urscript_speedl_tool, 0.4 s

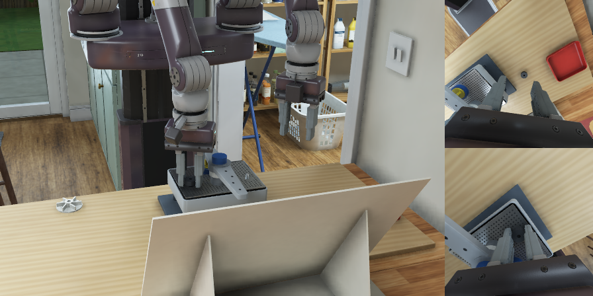R -55 527 1036, 0 100 1, -99 -1 13, 24. L 170 455 1132, 0 100 -1, 89 -1 -45, 48. Base. Camera 1519, 1 40 92, 100 -2 0

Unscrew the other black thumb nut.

speedl(in_tool([-0.001, 0.001, 0.002, 0.00, 0.01, -1.06]), a=5) # right
rq_move(149) # right
speedl(in_tool([-0.001, 0.000, 0.000, 0.00, 0.00, 0.00]), a=5) # left
rq_move(124) # left
set_base([0.000, 0.000, 0.000])
